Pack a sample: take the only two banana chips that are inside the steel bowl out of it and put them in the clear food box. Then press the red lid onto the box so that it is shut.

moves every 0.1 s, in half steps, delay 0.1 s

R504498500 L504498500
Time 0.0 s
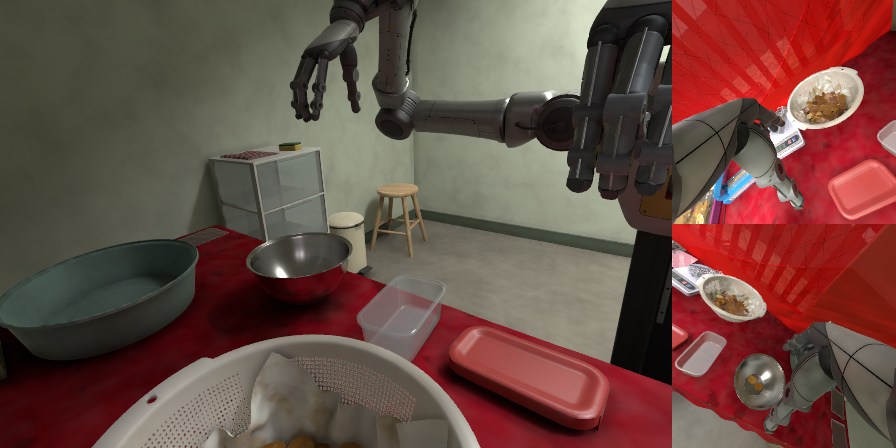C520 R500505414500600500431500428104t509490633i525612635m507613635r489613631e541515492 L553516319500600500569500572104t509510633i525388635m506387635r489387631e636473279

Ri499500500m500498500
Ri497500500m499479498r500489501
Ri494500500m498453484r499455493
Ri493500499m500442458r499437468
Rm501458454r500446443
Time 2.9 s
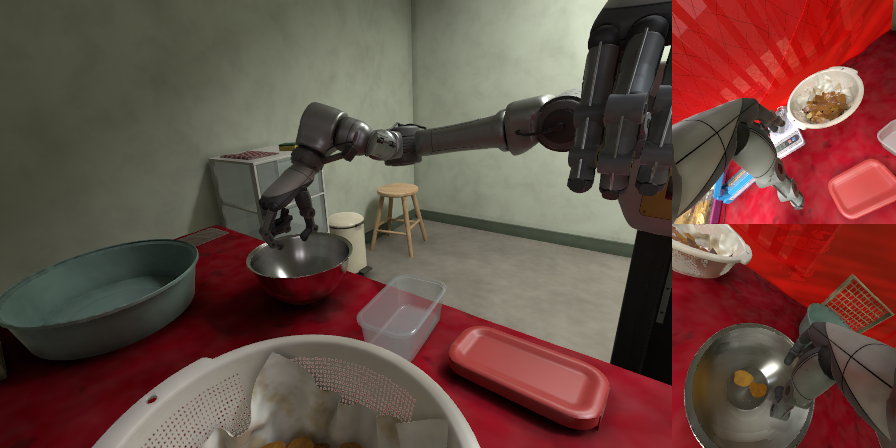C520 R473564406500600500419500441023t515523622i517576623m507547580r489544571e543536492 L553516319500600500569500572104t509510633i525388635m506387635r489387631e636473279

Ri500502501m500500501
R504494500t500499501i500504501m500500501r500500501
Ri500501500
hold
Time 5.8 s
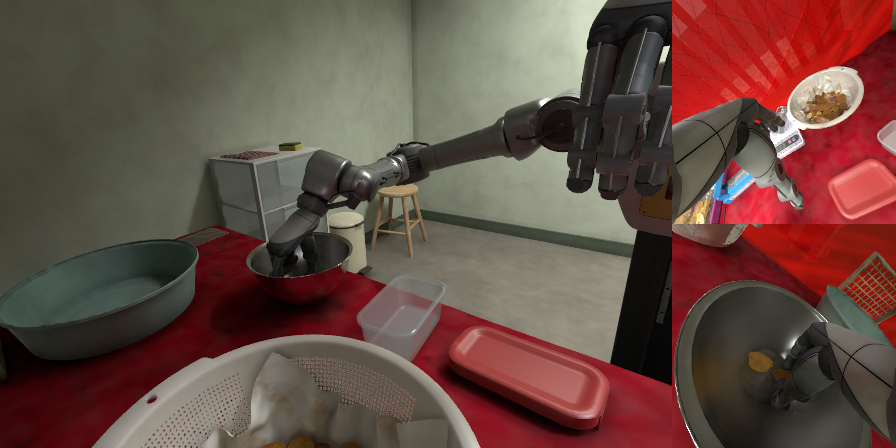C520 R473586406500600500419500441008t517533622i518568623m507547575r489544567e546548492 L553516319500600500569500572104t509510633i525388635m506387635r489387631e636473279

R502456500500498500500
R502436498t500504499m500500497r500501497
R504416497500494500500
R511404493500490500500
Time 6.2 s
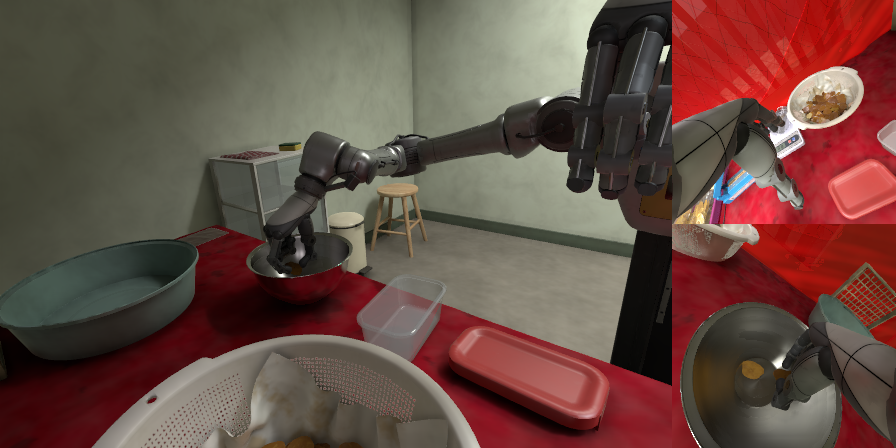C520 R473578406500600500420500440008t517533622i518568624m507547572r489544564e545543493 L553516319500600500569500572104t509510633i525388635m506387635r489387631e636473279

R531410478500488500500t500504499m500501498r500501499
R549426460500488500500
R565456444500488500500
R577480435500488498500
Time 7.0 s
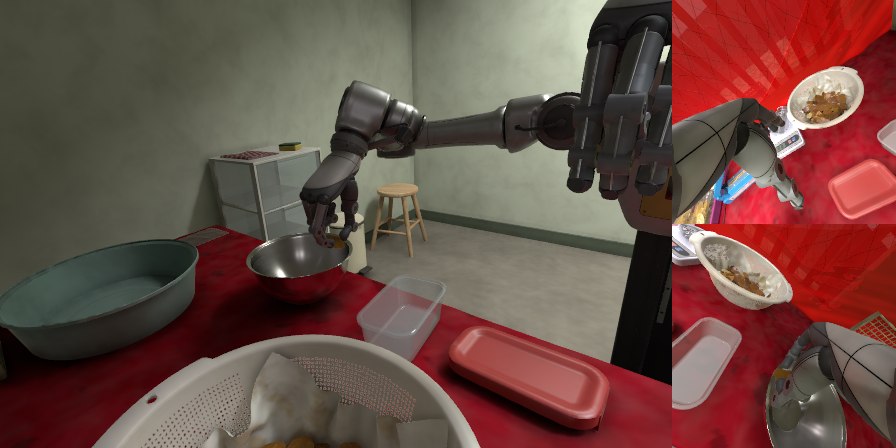C520 R496557387499600501431500428009t517533622i519568624m507548569r489545562e538530488 L553516319500600500569500572104t509510633i525388635m506387635r489387631e636473279

R581498429498488498500
R579504431498488500500
R572522438498488500500
R561540449498488498500
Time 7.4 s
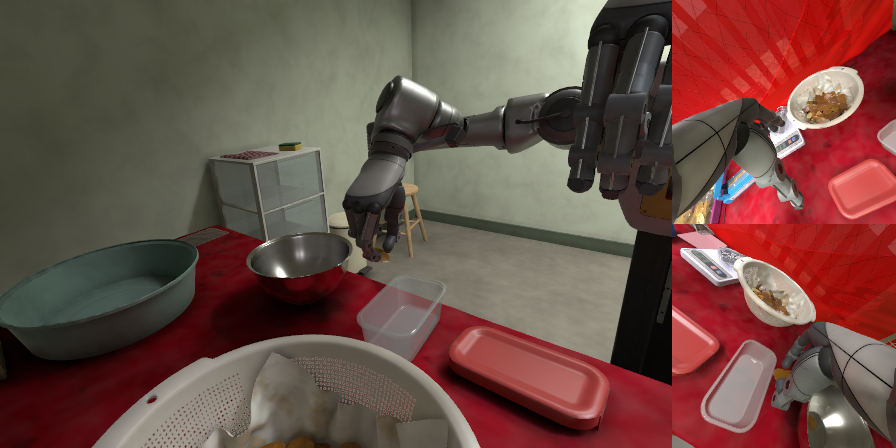C520 R513558372499600500438500422009t517533622i519568624m507548569r489545562e531529479 L553516319500600500569500572104t509510633i525388635m506387635r489387631e636473279

R538550468500492498500 L502498500
R516548488500496500500
R506530499498498500500t499504499
R504510500
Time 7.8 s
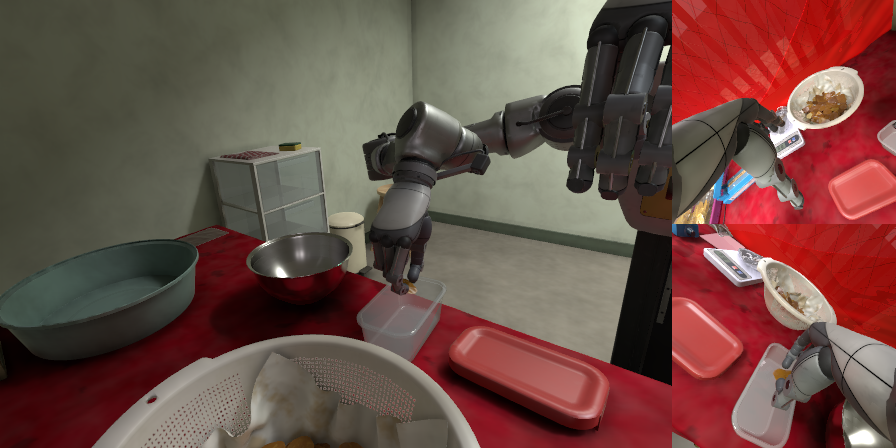C520 R521568365500600501442500418009t517533622i519568624m507548569r489545562e529539472 L553516319500600500569500572104t509510633i525388635m506387635r489387631e636473280

Rt499504499i500495498
Rt499504499
R500502500t499504499
R500526500t499504499
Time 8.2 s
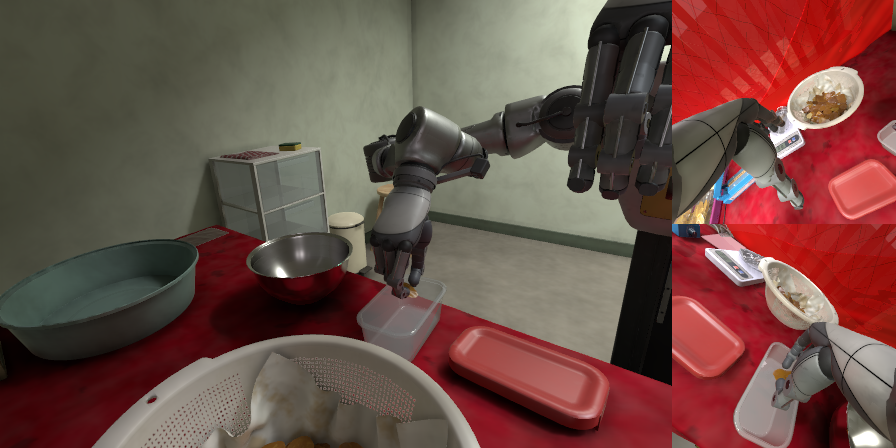C520 R521569365500600500443500418009t517533622i518568623m507548569r489545562e529540472 L553516319500600500569500572104t509510633i525388635m506387635r489387631e636473279

R500552500t499504499i501496498
R500564500t499504499
R502562502t499504499
R502550500t499504499
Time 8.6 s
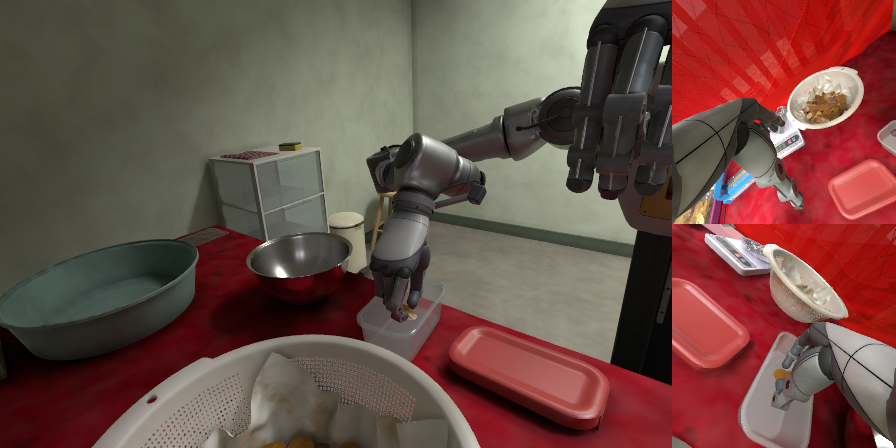C520 R520581365500600500443500418009t517533622i518568623m507548569r489545562e531546473 L553516319500600500569500572104t509510633i525388635m506387635r489387631e636473280

R502532500t499504499
R504516500t499505499i500495499
Rt499505499
Rt500505498
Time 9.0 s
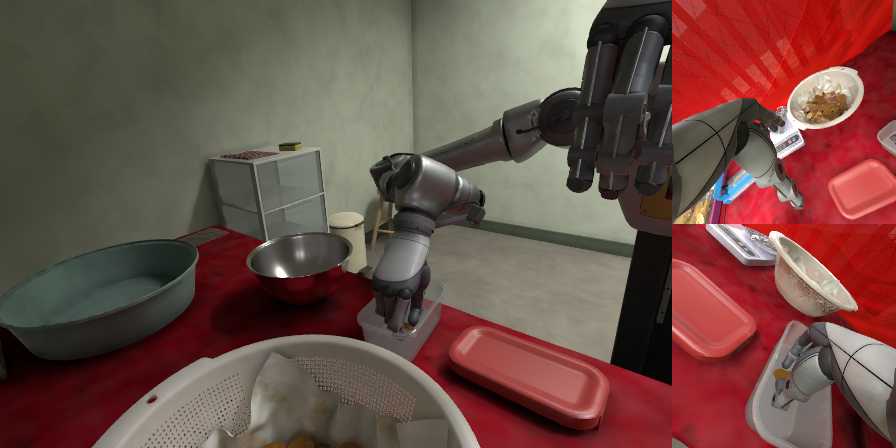C520 R521587365500600500443500418009t517533623i518568623m507548569r489545562e534552474 L553516319500600500569500572104t509510633i525388635m506387635r489387631e636473280

Rt499505498i501496498
Rt500504499i501497499
R502498500t500501500i500499500
R502496500t500500501i499500500
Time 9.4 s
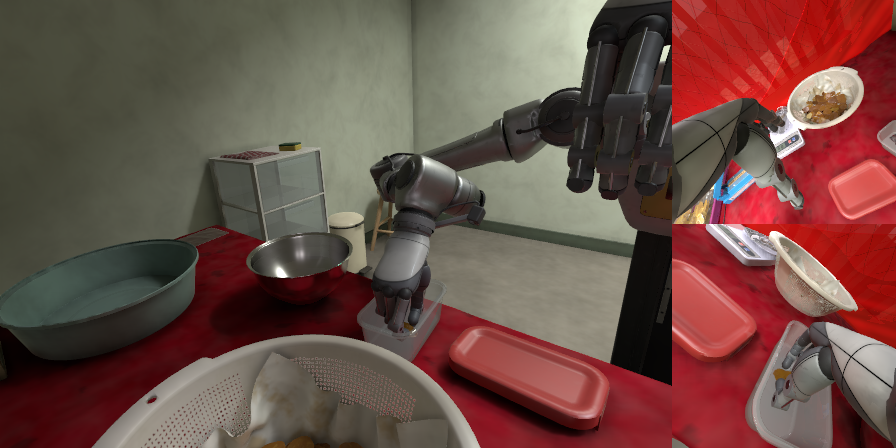C520 R521587365500600500443500418009t517533622i519568624m507548569r489545562e534552474 L553516319500600500569500572104t509510633i525388635m506387635r489387631e636473280

Rt500499500i500501500
Rt500498500i500501500
Ri500502500m500500501
R502494500t499495500i499505500m500499505r500499504
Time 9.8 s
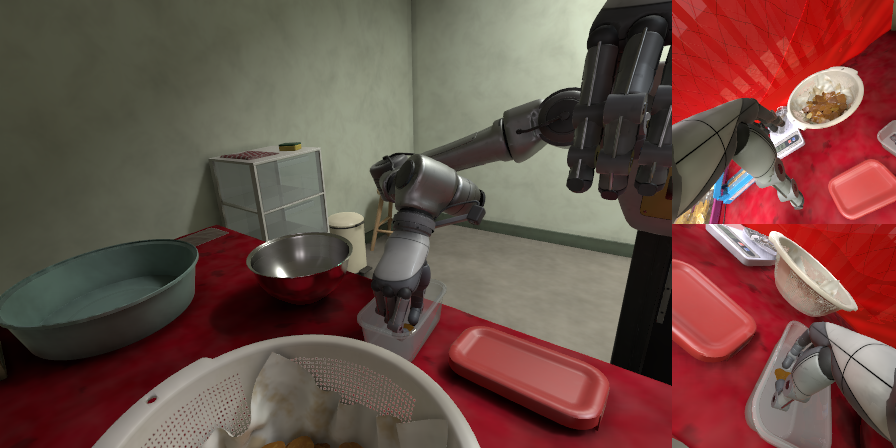C520 R520587365500600500443500418011t517532623i518569624m507548569r489545562e534552474 L553516319500600500569500572104t509510633i525388635m506387635r489387631e636473280

R502474500t499493500i499508500m500499507r500499506
R502450500m500499508r500498507
R504422499500502500500r500499505
R502402502500506500500m500500503
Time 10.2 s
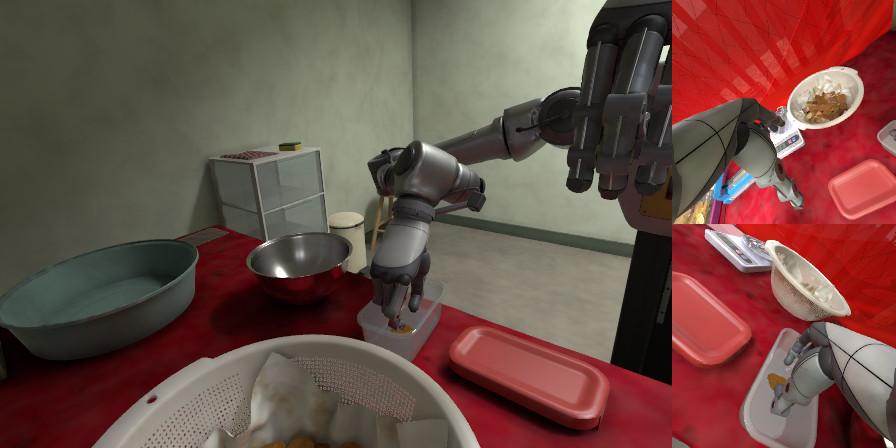C520 R520580365500600500443500418020t515525623i517577624m507547578r489544569e532548474 L553516319500600500569500572104t509510633i525388635m506387635r489387631e636473280

R489396511500510500500r500500502
R473404523502514500500m500500501e489436507
R448434542502516500500e507448527
R428466560500516500500e524460547
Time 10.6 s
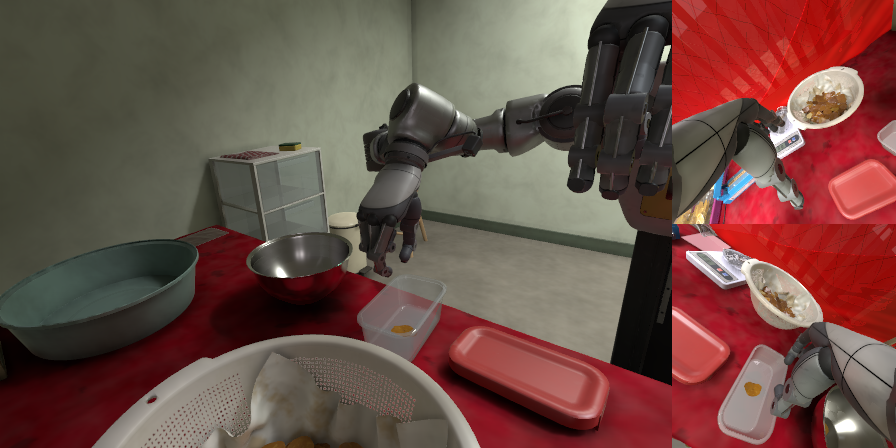C520 R516559368500600500436500423021t515525623i517577624m507547580r489543571e529534473 L553516319500600500569500572104t509510633i525388635m506387635r489387631e636473280

R419488569500516500500e532476552
R417496570500516500500
R417498568500516500500
R417500568502516502500
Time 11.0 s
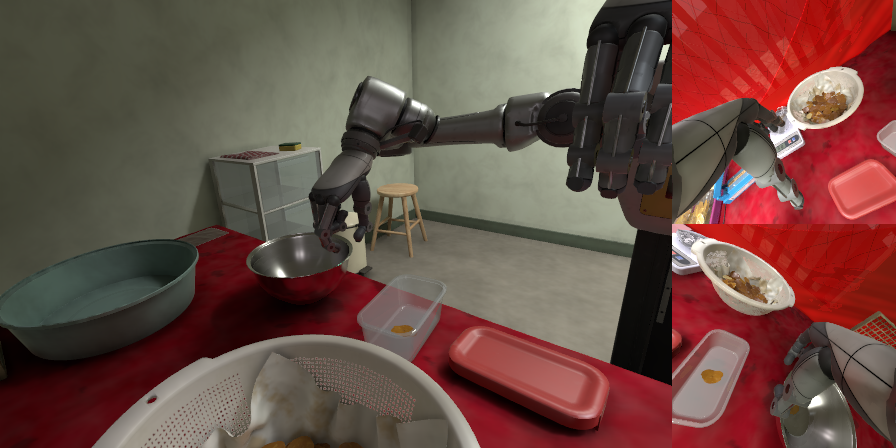C520 R498556383501600499427500432021t515525623i517577624m507547580r489543571e535528484 L553516319500600500569500572104t509510633i525388635m506387635r489387631e636472279

R419504567502516502500
R426512561502516502500
R452528542502510502500
R479540520
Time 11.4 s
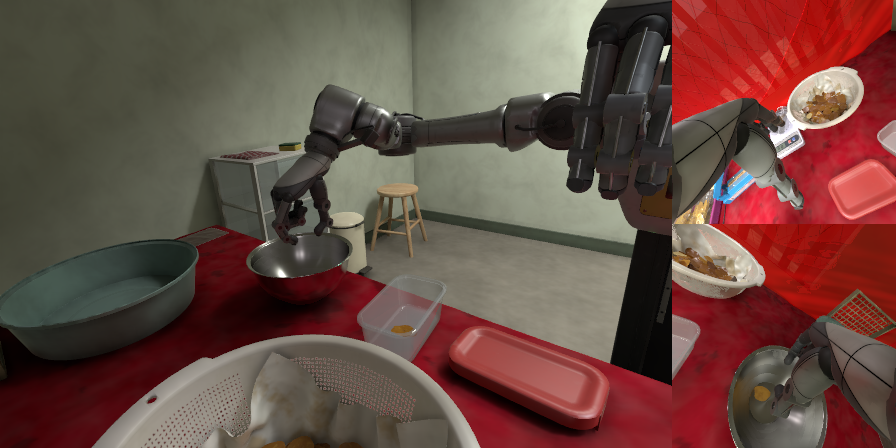C520 R481558397501600500420500440021t515525623i517577624m507547580r489543571e539528489 L553516319500600500569500572104t509510633i525388635m506387635r489387631e636473279

R495530505
hold
hold
hold
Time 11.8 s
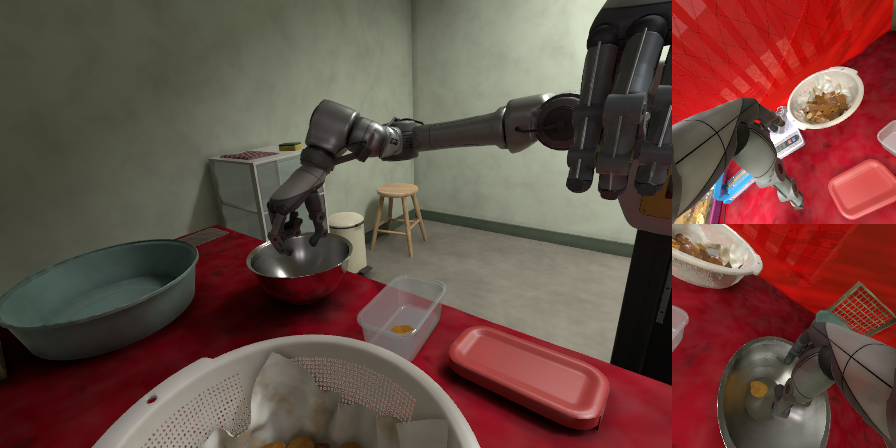C520 R479564398500600500420500441021t515525623i517577624m507547580r489543571e540532490 L553516319500600500569500572104t509510633i525388635m506387635r489387631e636473279

R502528500
R502558500
R500578502
R502582502
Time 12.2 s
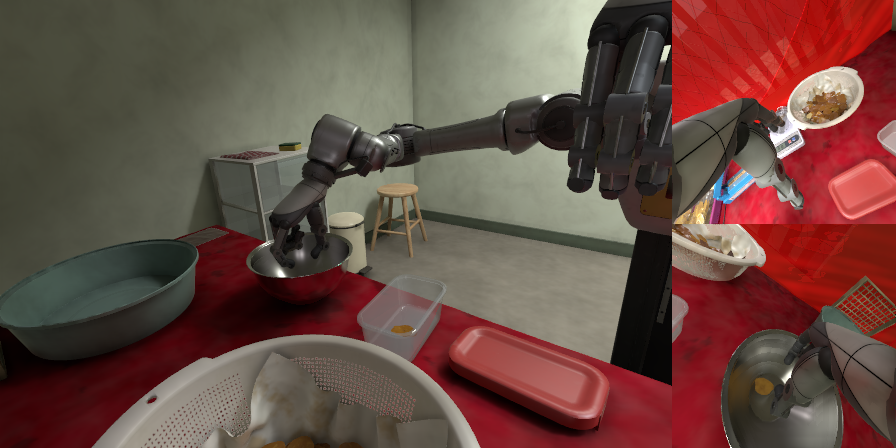C520 R479572398500600500420500441021t515524623i517577624m507547580r489543571e541535490 L553516319500600500569500572104t509510633i525388635m506387635r489387631e636473279

R504568500
R504546499
R502530498
R502520500
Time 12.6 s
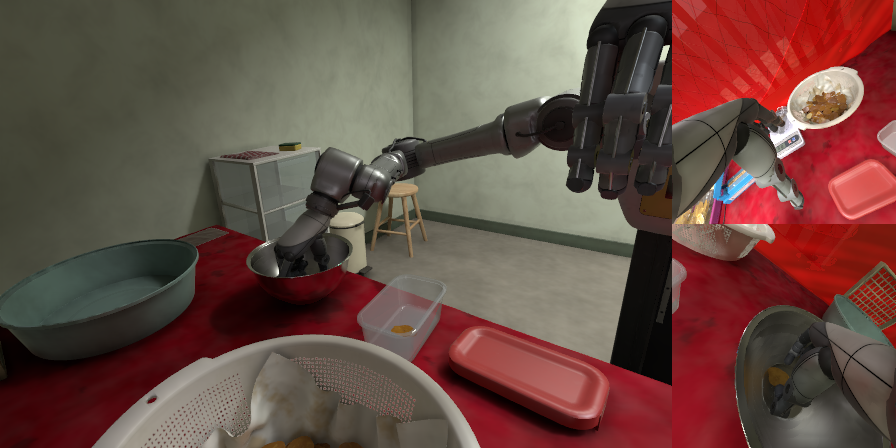C520 R479585398500600500420500441021t515524623i517577624m507547580r489543571e543544490 L553516319500600500569500572104t509510633i525388635m506387635r489387631e636473279

R502510500
hold
hold
Ri500501500
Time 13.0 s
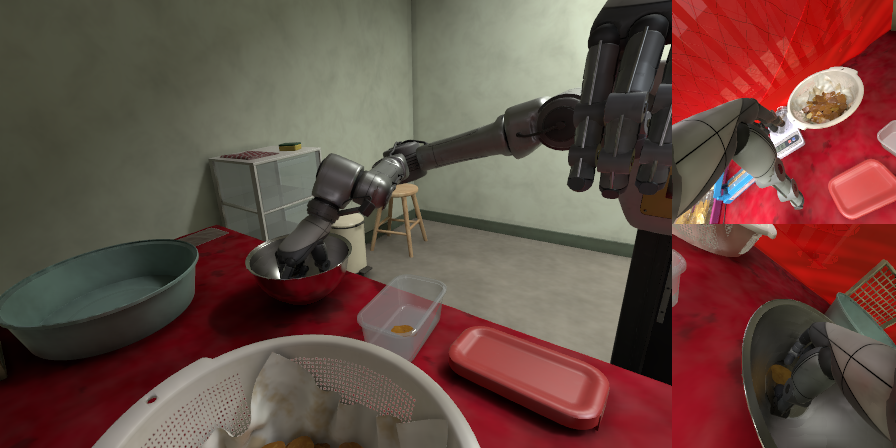C520 R479588398499600500420500441021t515525623i517576623m507547580r489543571e544547490 L553516319500600500569500572104t509510633i525388635m506387635r489387631e636473279

Rt500502500i500499500
R502502500t501505499i501495500
hold
Rt501505500i501496501
Rt500504500i500496500
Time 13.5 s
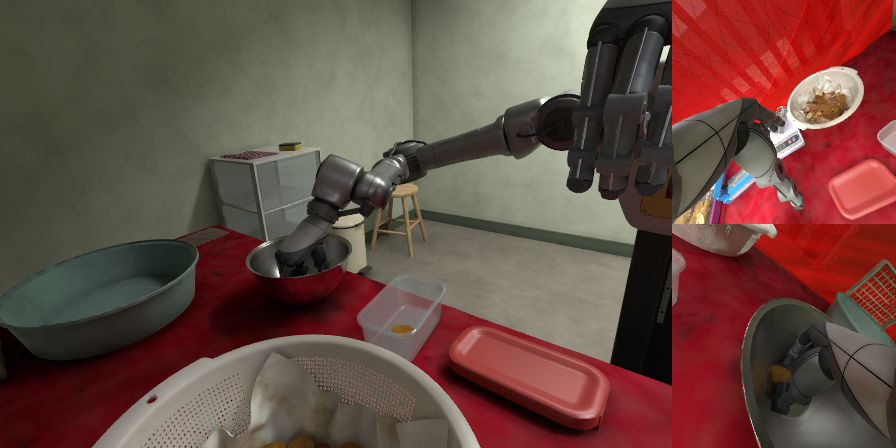C520 R479588398500600500420500441014t516529622i518572623m507547580r489543571e544547490 L553516319500600500569500572104t509510633i525388635m506387635r489387631e636473279

Rt500501500i500496500
Rt500501499i500498499
Rt500504499i501496498m500500497r500500497
Rt500504499
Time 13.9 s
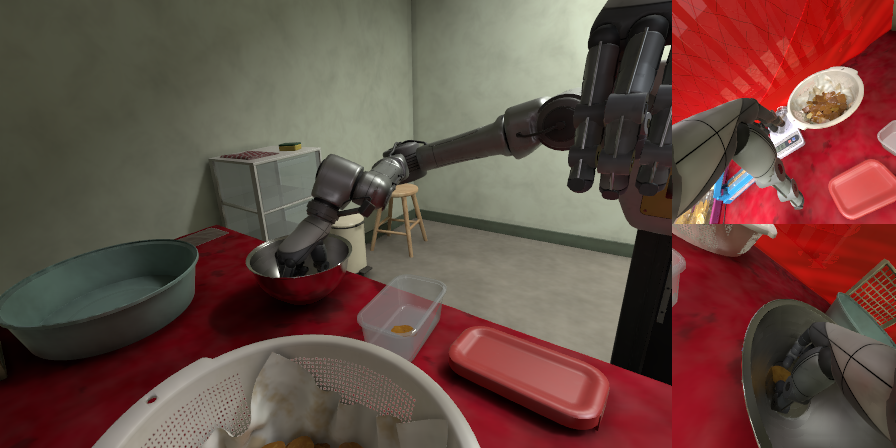C520 R479588398500600500420500441012t516530622i518570623m507547580r489543571e544547490 L553516319500600500569500572104t509510633i525388635m506387635r489387631e636473279

R504496502t500505499m500500496r500500497
R502490500i500497500m500500497r500500497
R502482500t500504499m500500497r500500497
R502476500m500500497r500500497
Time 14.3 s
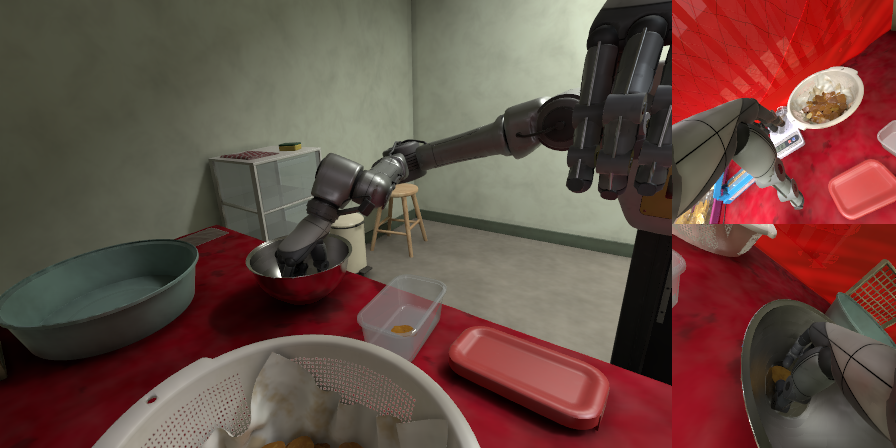C520 R479587398500600500420500441011t517531622i518570623m507547575r489543567e544546490 L553516319500600500569500572104t509510633i525388635m506387635r489387631e636473279

R504470500t500504500i501495499m500500497r500501497
R504452500
R502432500500498500500i501495498m500501498r500501498
R506410497500492500500t500505499m500501498r500501498
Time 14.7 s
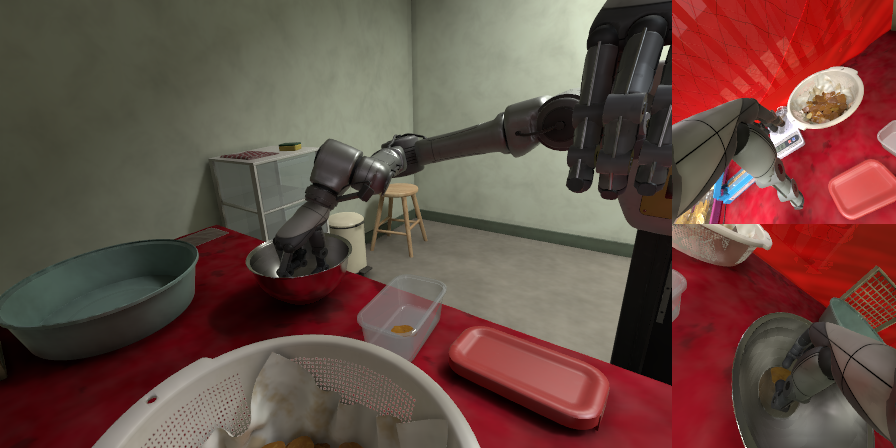C520 R479579398500600500420500440011t516531622i518569624m507547572r489544564e543542490 L553516319500600500569500572104t509510633i525388635m506387635r489387631e636473279

R513402492500488500500
R535414474500486500500t500506498r500501499
R558434457500486500500
R573460445500486500500
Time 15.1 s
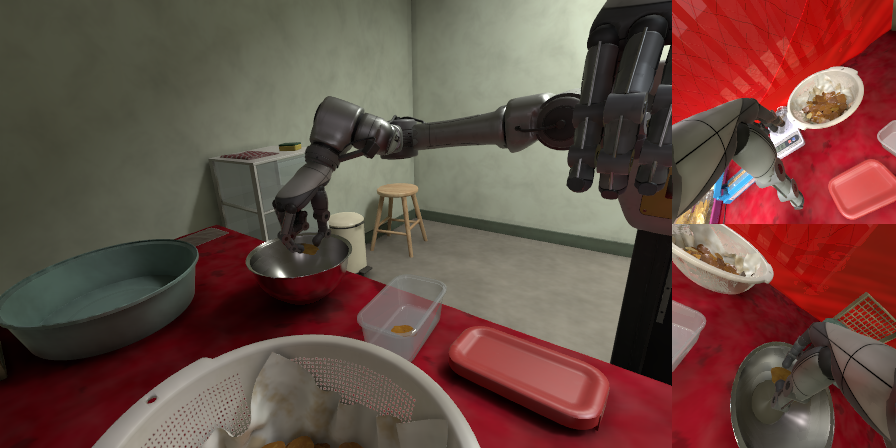C520 R484561394500600500425500434011t516531622i518569623m507548570r489546562e540531490 L553516319500600500569500572104t509510633i525388635m506387635r489387631e636473279

R580484437500486498500
R585496436500488498500
R585500436498488500500
R585500434498486500500
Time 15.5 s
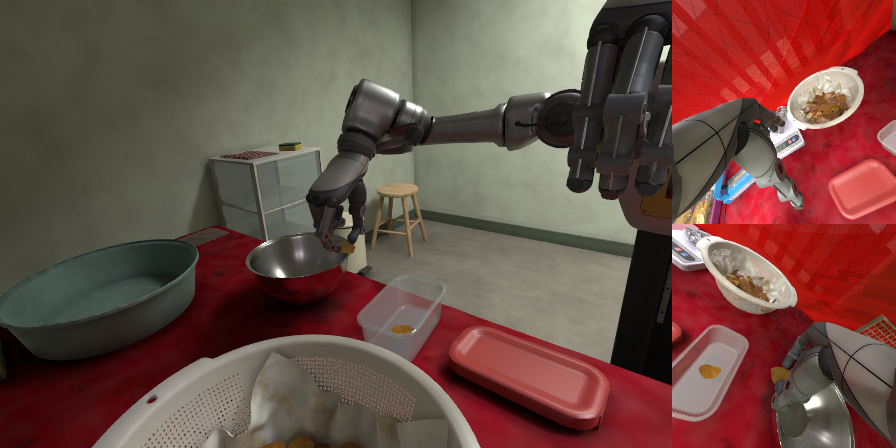C520 R501557381499600501432500427011t517531622i518569624m507548570r489546562e536526485 L553516319500600500569500572104t509510633i525388635m506387635r489387631e636473279

R585502434498486498500
R578520441498486498500
R565540450500486500500
R540552471500490500500
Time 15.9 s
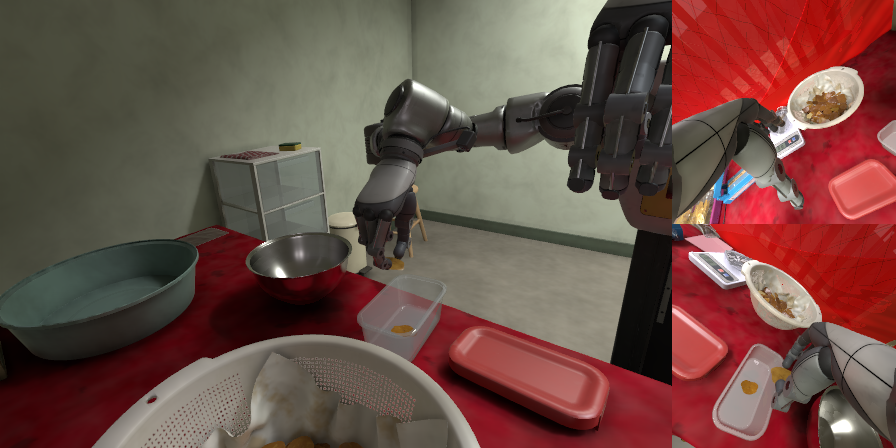C520 R518561367499600500440500420011t517531622i518569624m507548570r489546562e529530476 L553516319500600500569500572104t509510633i525388635m506387635r489387631e636473279

R517550490
R506530499498498498500
R502508500
hold
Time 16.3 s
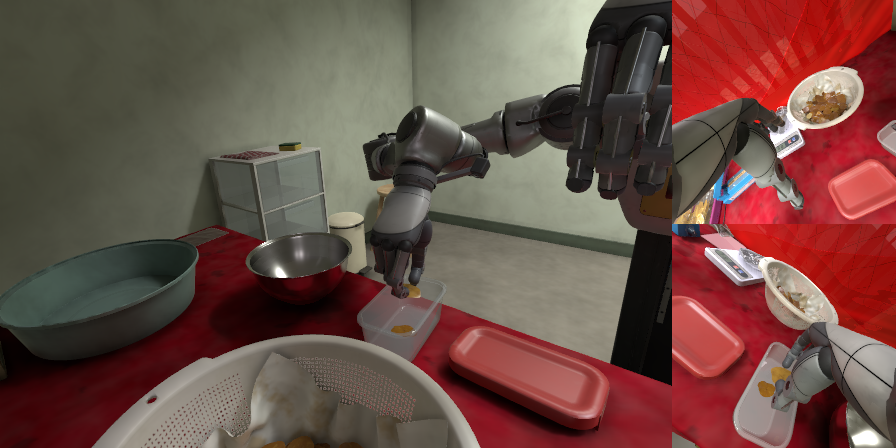C520 R521569365500600500443500418011t517531622i518569624m507548570r489546562e529539472 L553516319500600500569500572104t509510633i525388635m506387635r489387631e636473279

R502498500
R502504500
R500526500
R500550500
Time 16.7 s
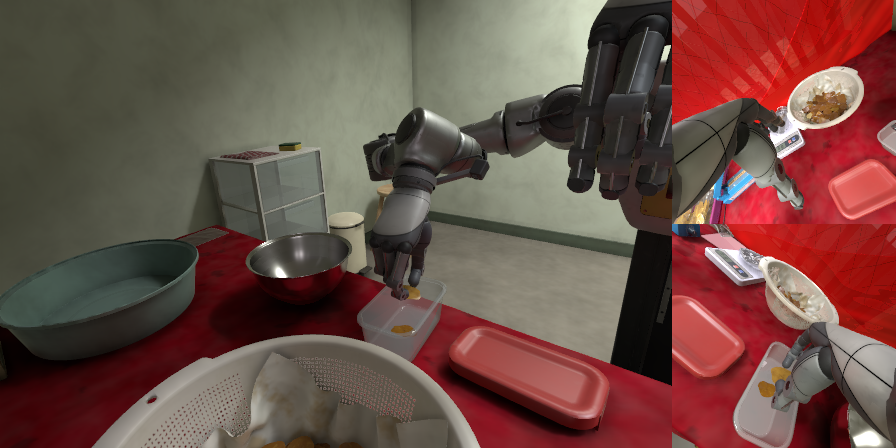C520 R521570365500600500443500418011t517531622i518569624m507548570r489546562e529539473 L553516319500600500569500572104t509510633i525388635m506387635r489387631e636473279

R500560500
R502558500
R502544500
R504532500
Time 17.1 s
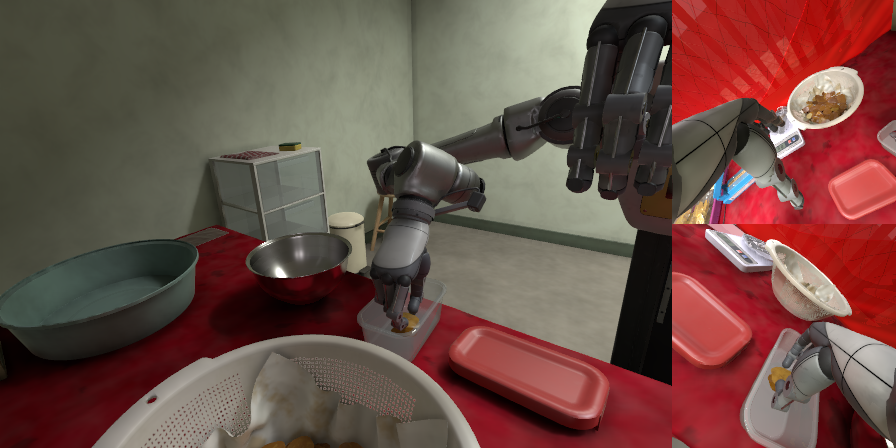C520 R520582365500600500443500418011t517531622i518569624m507548570r489546562e532547473 L553516319500600500569500572104t509510633i525388635m506387635r489387631e636473279

R504514500
hold
R502498500
hold
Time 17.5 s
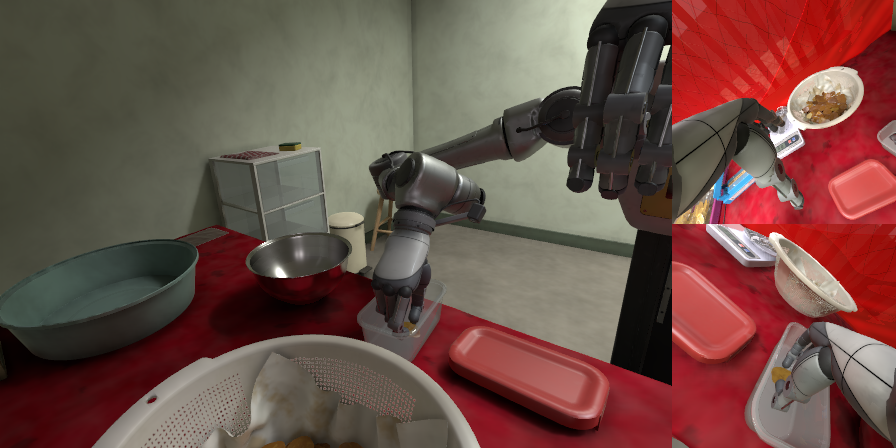C520 R521586365500600500443500418011t517531622i518569624m507548570r489546562e533550474 L553516319500600500569500572104t509510633i525388635m506387635r489387631e636473279

hold
hold
R502496500t500503499i500497499
Rt500501500i500499500
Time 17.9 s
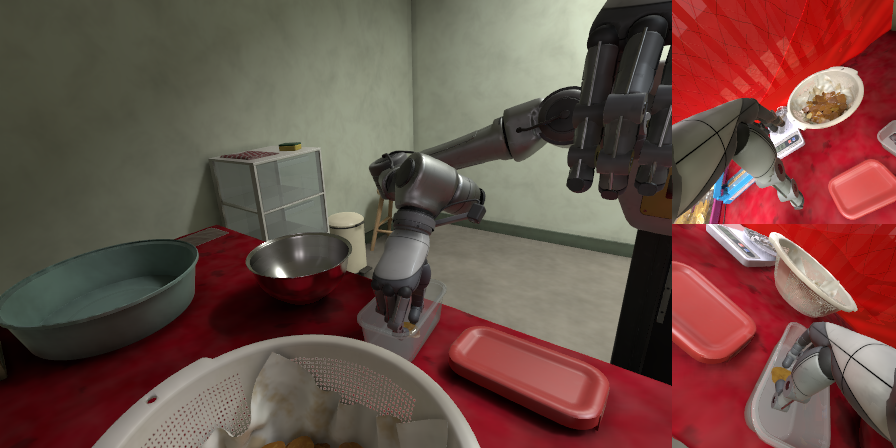C520 R521586365500600500443500418011t517531622i518569624m507548570r489546562e533550474 L553516319500600500569500572104t509510633i525388635m506387635r489387631e636473279

Rt500499500i500501500
hold
Rt500498500i500502500
Rt500497500i500503500m500500503r500499502
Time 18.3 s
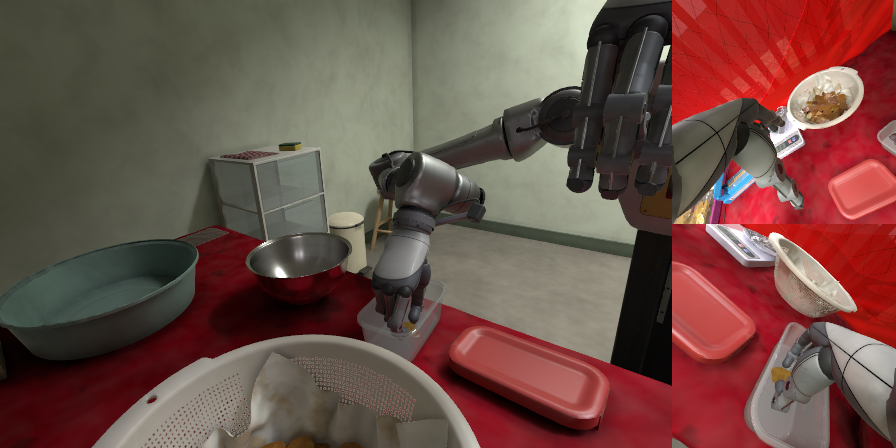C520 R521586365500600500443500418012t516531622i518570624m507548570r489546562e533550474 L553516319500600500569500572104t509510633i525388635m506387635r489387631e636473279

Rt499494500i499506500m500499506r500499505
Rm500500507r500498507
Rm500500506r500499506
R502492500t500499500m500500504r500499504 L504494500
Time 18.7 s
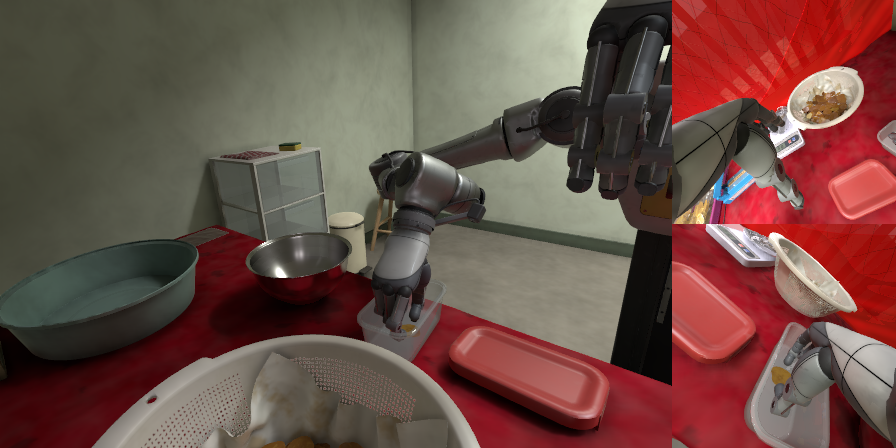C520 R521586365500600500443500418020t515525622i517576624m507547576r489544568e533550474 L553516319500600500569500572104t509510633i525388635m506387635r489387631e636473279

R502484500r500500503e500494496 L504484500e498490500
R502472500e500482496 L504472500e498478500
R504460500m500500501e500468498 L504462500e498466500
R504450500e498458498 L504452500e498460502
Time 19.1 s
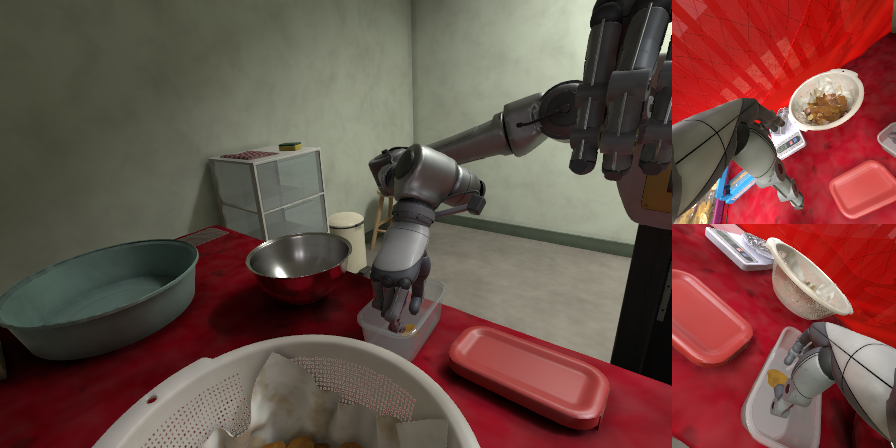C520 R520583365500600500443500418021t515525622i517576624m507547579r489544571e533548474 L553513319500600500569500572104t509510633i525388635m506387635r489387631e636470279

R502446500e496452498 L502446500e498456504
R502452500e496456498 L502452500e498458502
R502458498e498460498 L502458500e498462500
R502458498e500462498 L504458500e498462500
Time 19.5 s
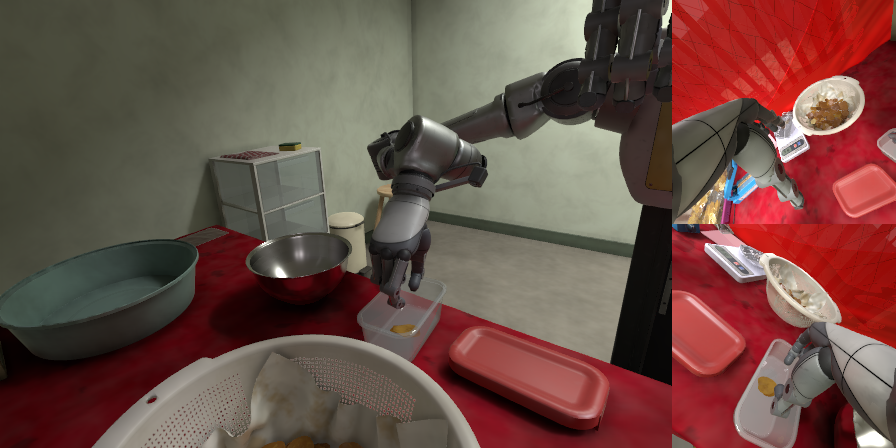C520 R521572365500600500443500418021t515525622i517576624m507547580r489544571e533538473 L553502319500600500569500572104t509510633i525388635m506387635r489387631e636460280

R502454500e498458498 L504454500e498460502
R504456500e500462498 L504456500e498462502
R504458500e500462498 L504458500e498462500
R502458500e500460498 L504460500e498462500
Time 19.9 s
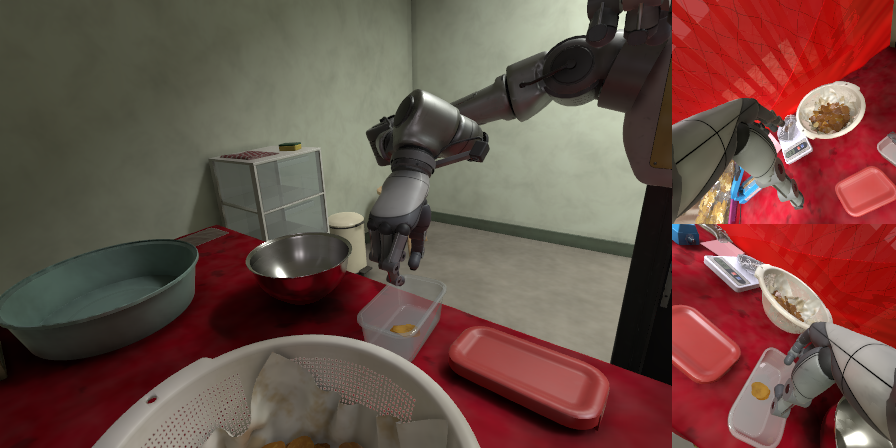C520 R521562365500600500443500418021t515525622i517576624m507547580r489544571e533529473 L553492319500600500569500572104t509510633i525388635m506387635r489387631e636451280

R502458500e500462498 L502460500e498462500
R502456500e500462498 L502458500e498462502
R502458500e500462498 L504458500e498462500
R504458500e500460498 L504456500e498462500
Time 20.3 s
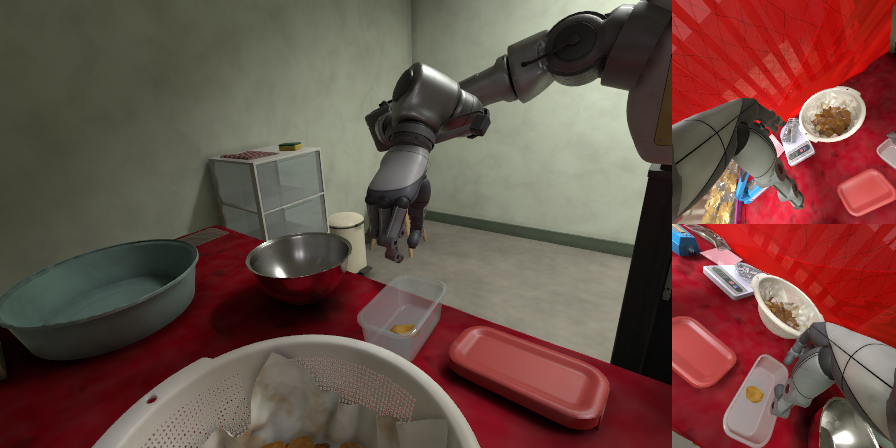C520 R520553365500600500443500418021t515525622i517576624m507547580r489544571e533520473 L553483319500600500569500572104t509510633i525388635m506387635r489387631e636442280

R504458500e500460498 L504456499e498462500
R502460500e500462498 L504462500e498464500
R502468500e502468498 L504470500e496468498
R502480500e502480498 L504482500e496480498
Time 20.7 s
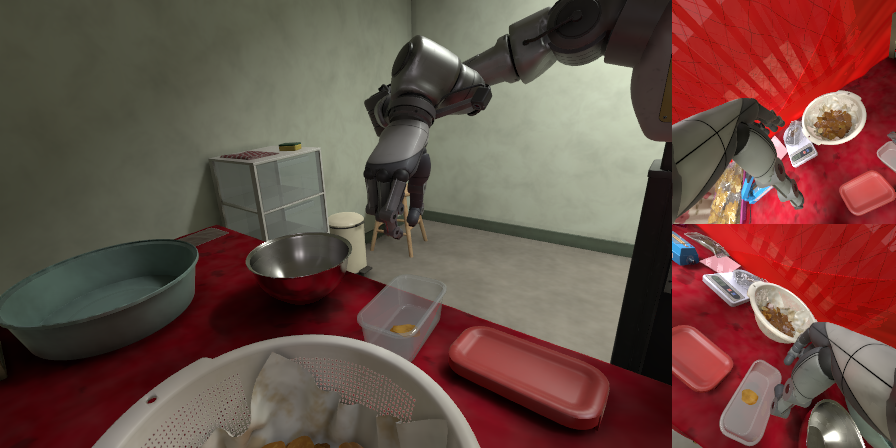C520 R520546365500600500443500418021t515525622i517576624m507547580r489544571e533511473 L553476319500600500569500572104t509510633i525388635m506387635r489387631e636433280

hold
L502498498
hold
L504496500
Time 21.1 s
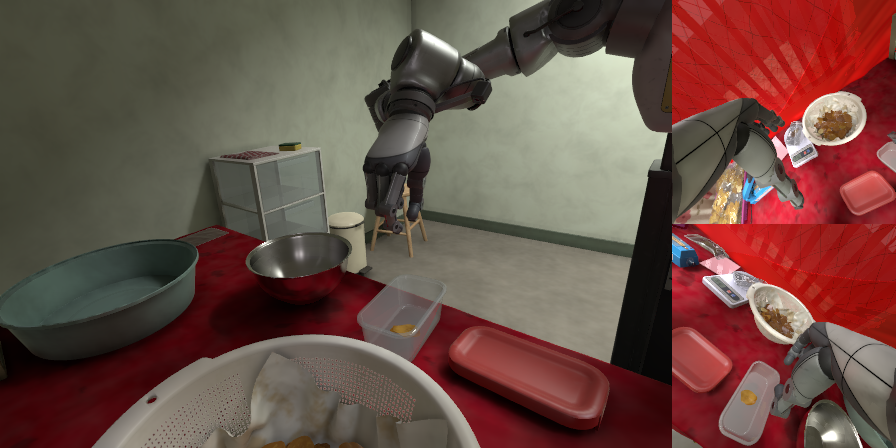C520 R520544365500600500443500418021t515525622i517576624m507547580r489544571e533509474 L553474319500600500569500572104t509510633i525388635m506387635r489387631e636430279

R504496500
Ri500501501
Rt499496505i500507506m499501508r500499503
Rt496484511i502520512m498510532r500497519
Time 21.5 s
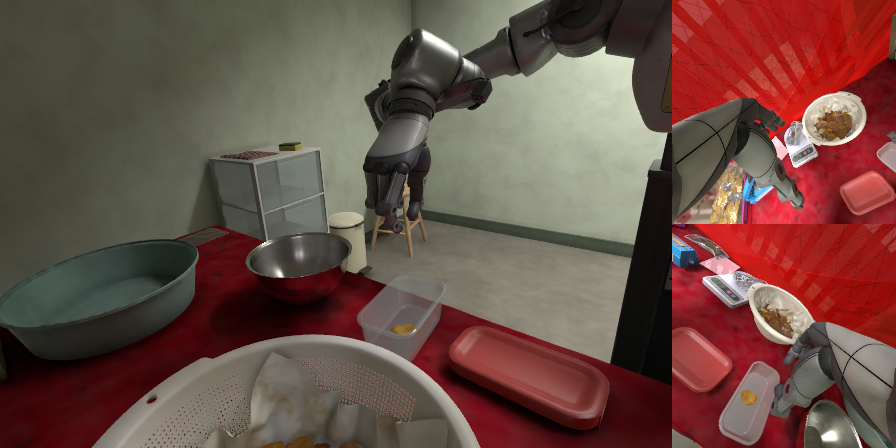C520 R520543365500600500443500418021t515525622i517577624m507547580r489544571e533508474 L553474319500600500569500572104t509510633i525388635m506387635r489387631e636430279

Rt494472511i505526511m499539550r498520549
Rt495472506i507526504m500555543r497557556
Ri506515499m501548522r499571537
Ri503507499m502526505r502543512
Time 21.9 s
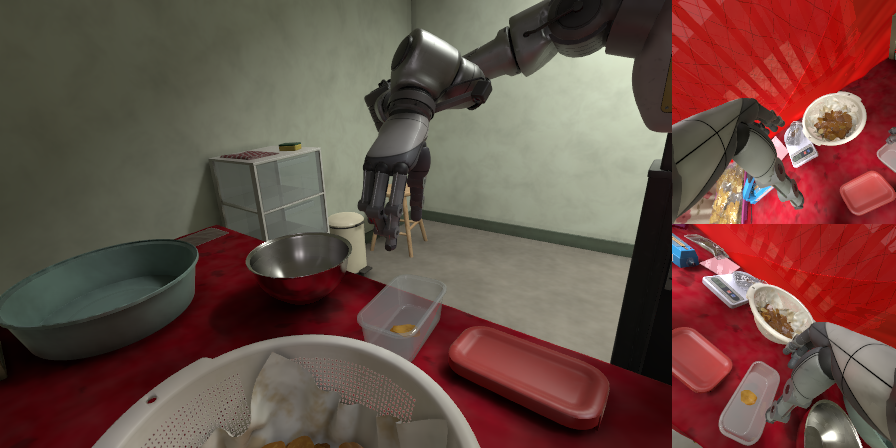C520 R520543365500600500443500418087t510496635i523608636m505590634r487577630e533508474 L553474319500600500569500572104t509510633i525388635m506387635r489387631e636430279

Rt499496499m501515501r502518498
Rr501507498
R504498499m500506500r500507499
R518502488500502502500
